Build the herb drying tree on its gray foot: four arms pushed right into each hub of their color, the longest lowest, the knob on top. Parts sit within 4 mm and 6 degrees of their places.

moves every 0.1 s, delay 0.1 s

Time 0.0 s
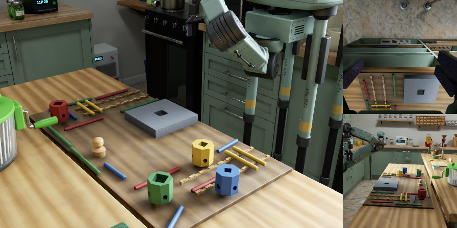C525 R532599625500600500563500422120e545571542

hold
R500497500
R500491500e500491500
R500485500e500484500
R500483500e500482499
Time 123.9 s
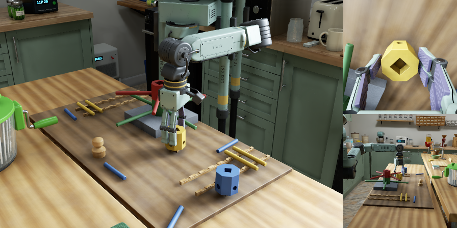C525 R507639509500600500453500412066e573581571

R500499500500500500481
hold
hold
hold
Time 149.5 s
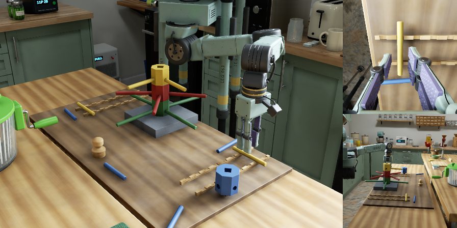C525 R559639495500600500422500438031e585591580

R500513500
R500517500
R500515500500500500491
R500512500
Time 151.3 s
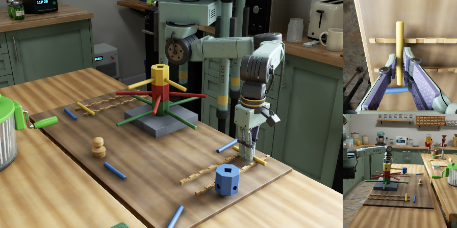C525 R559645495500600500422500438011e586594581

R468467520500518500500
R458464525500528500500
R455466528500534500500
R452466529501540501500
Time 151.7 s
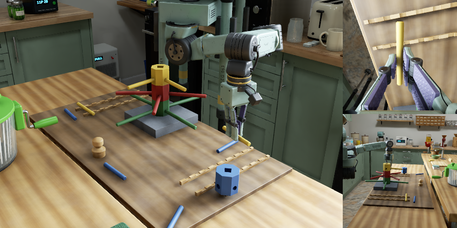C525 R548631502501600499409500457011e586587583

R453467529501542500500
R453468528501545500500
R454469527501547500500e487481495
R455469527501548501500e486482493
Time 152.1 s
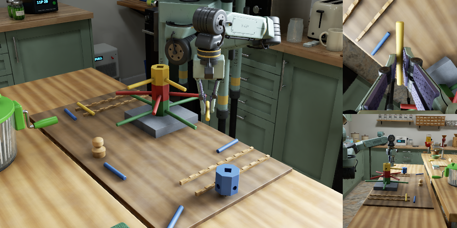C525 R528617514501600499401501516011e583582582

R457471526501546501500
R457472526501547500500
R457473527501547500500
R457473528500548500500e479486488
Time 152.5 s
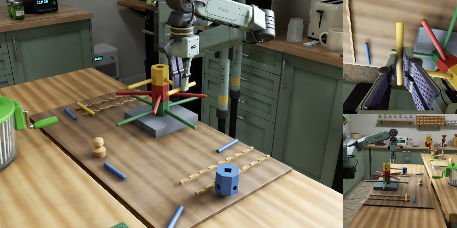C525 R510605526500600500434501575011e577576578

R456474530500548500500e477482490
R455476532501547500500e473487485
R455479535501546500500
R458487542501545501500
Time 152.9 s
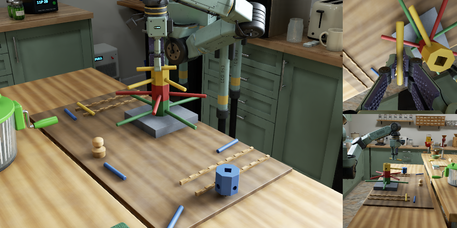C525 R492594538501600499496501600011e567570572

R465494548500542500500
R480498556500539500500e492496497
R495501559501534500500e504495506
R506508556502527501500e511504505
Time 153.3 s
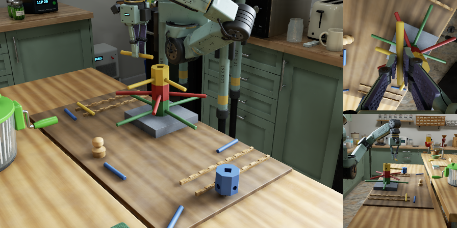C525 R477590558501600498556501583011e558569566

R510518546502520500500
R507533527502510500500
R503542511
R502539503
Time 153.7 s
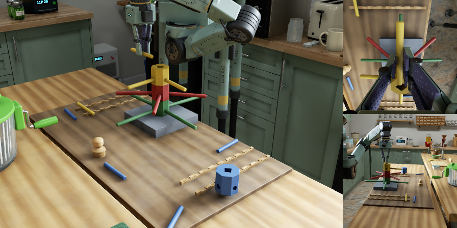C525 R480600578500600499578500562011e563576566

R501527500
R500515500e506502503
R500506499e505494507
Re503494505
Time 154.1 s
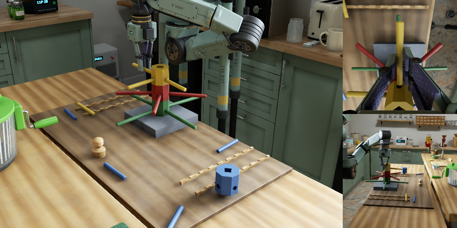C525 R480610578500600500578500563011e565579566

R500500500
hold
hold
R500500500
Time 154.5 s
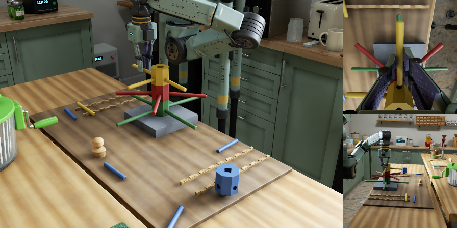C525 R480610578500600500578500563011e566577567

R501500498
R502500497
R502500496
R502500496
R503501496
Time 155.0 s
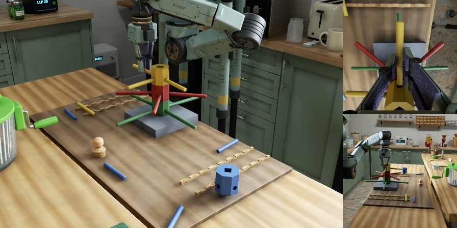C525 R481610577500600500578500563011e566578567

R504501496
R504500496
R504500496
R503500496e504497505
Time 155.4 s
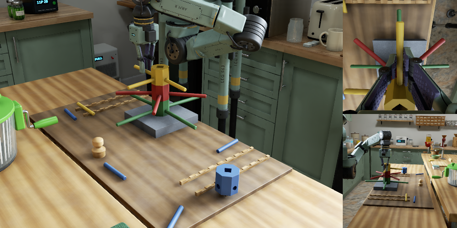C525 R482610575500600500578500563011e567579567

R503500496e506494508
R504500496e506492510
R504500496e506493509
R503500495e505496506
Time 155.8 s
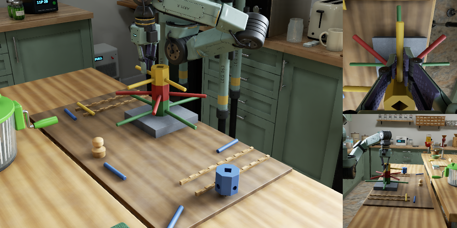C525 R484610573500600500578500563011e570578570

R503500496
R504500496
R504500496
hold
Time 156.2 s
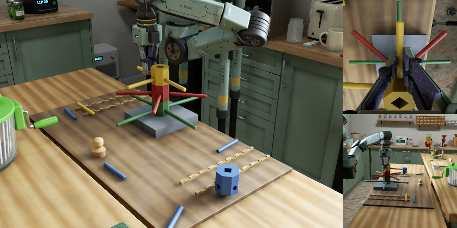C525 R485610572500600500578500563011e571577572

R500500499
hold
hold
hold
R500500500500500500512
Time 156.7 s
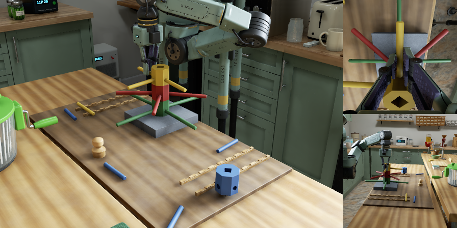C525 R486610571500600500578500563011e572578572

hold
hold
hold
hold
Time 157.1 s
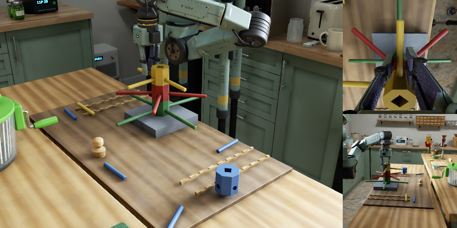C525 R486610571500600500578500563023e572578572

hold
R500489500
R500477500
R500467500
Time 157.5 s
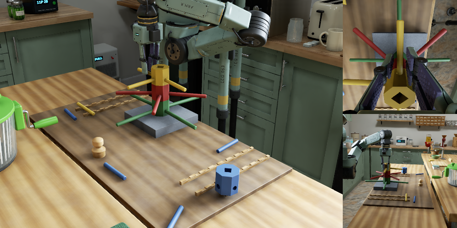C525 R486606571500600500578500563023e571576572

R500465500
R500472500
R500482501
R500492500
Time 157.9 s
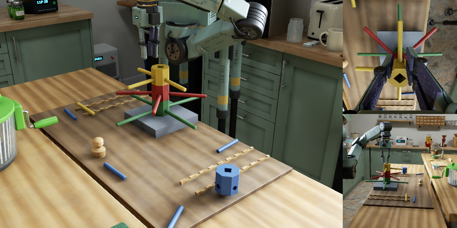C525 R486595571500600500578500563023e569571573

R500497500
hold
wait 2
B500503498
B501507496
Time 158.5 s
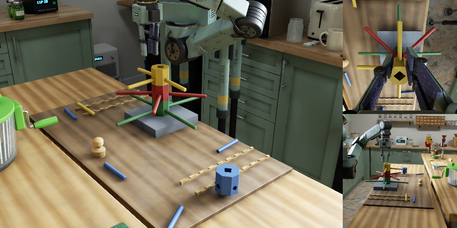C525 R486593571500600500578500563023e568570573

B502511493
B502515491
B502518489
B503521488
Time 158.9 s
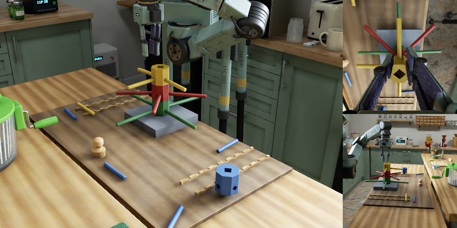C525 R487593570500600500579500561023e570570571

B504524486
B504528484
B504531481
B504533480
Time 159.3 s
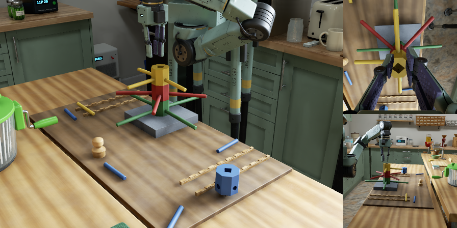C525 R491593567500600500581500558023e573570564

B505535479
B506538477
B506540476
B506541476
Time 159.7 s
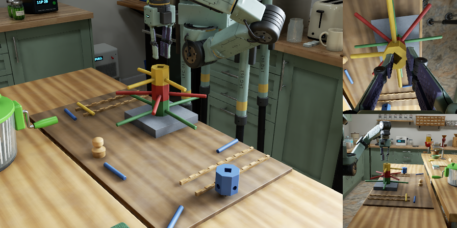C525 R497593562500600500585500553023e578570555

B507543475
B507545473
B507545473
B507545473
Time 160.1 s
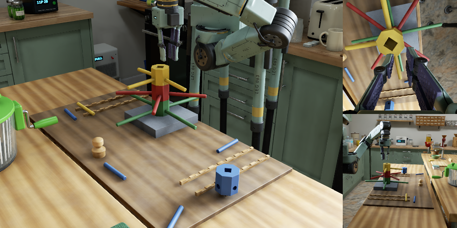C525 R503593556500600500589500547023e584570542

B507546472
B507546472
B507546473
B507546473
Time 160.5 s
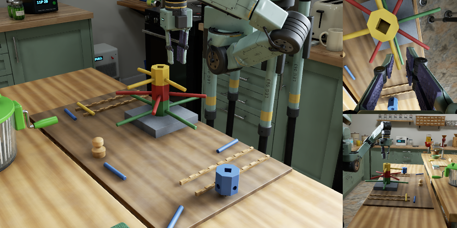C525 R510593548500600500592500538023e590570525

B507544473
B506544474
B506542475
B506540476
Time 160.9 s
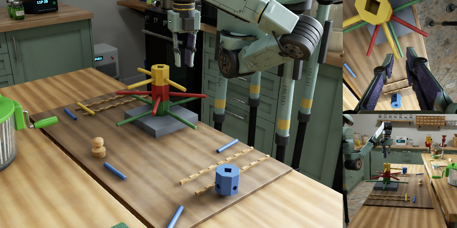C525 R515593541500600500595500531023e593570512

B506537477
B505535479
B505534480
B504531482
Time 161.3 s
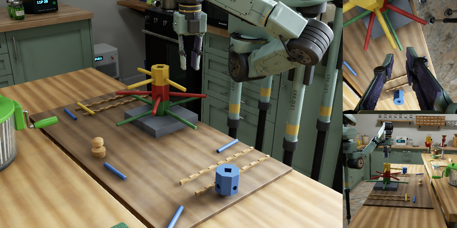C525 R519593535500600500597500525023e594570503

B504528483
B504525485
B503522487
B502518489
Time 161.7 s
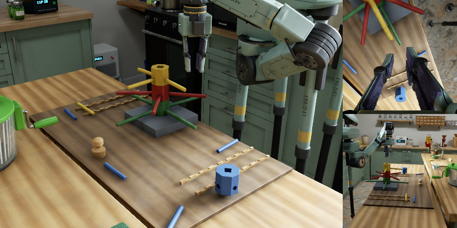C525 R522593530500600500598500521023e596570494

B502514491
B502511494
B501508496
hold
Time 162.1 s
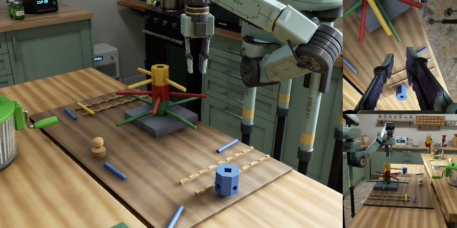C525 R523593527500600500598500518023e596570489

hold
hold
hold
hold
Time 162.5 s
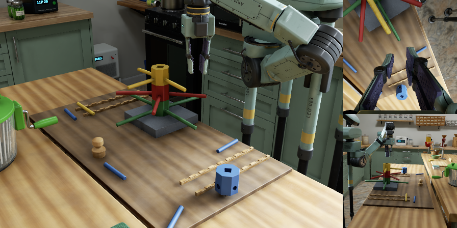C525 R523593527500600500598500518023e596570489

B500499502
B499493511
B498484526
B498475541
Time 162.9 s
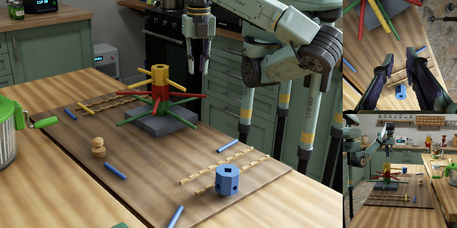C525 R524593526500600500598500520023e597570490

B498469551
B498466556
B497467553
B497471547
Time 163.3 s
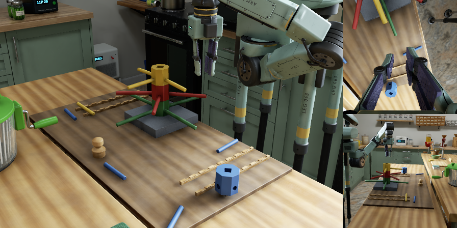C525 R529593522500600500594500534023e606570496

B498479534
B500490517
hold
hold
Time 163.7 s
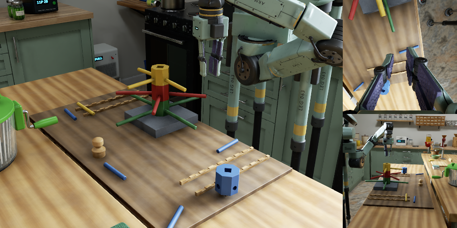C525 R531593521500600500591500542023e612570503

hold
hold
hold
R490500504
R478500510500499500500
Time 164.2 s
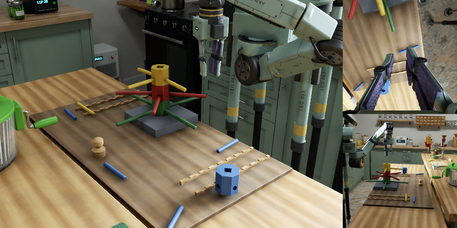C525 R532593521500600500591500541023e612570503

R462500517500498500500
R451500521500498500503
R445500523500497500500e442487492
R444500524500497501504e432500487
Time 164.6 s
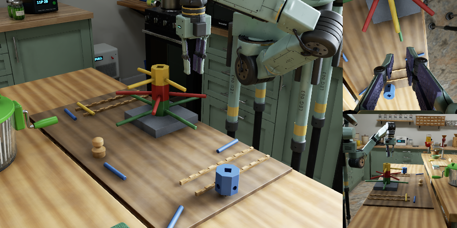C525 R514593528501600500590499544024e592562501

R444500525500497501500e430504491
R443500527500496501500e430503499
R444503528500496501500e434503505
R444507530500496501500e435507508
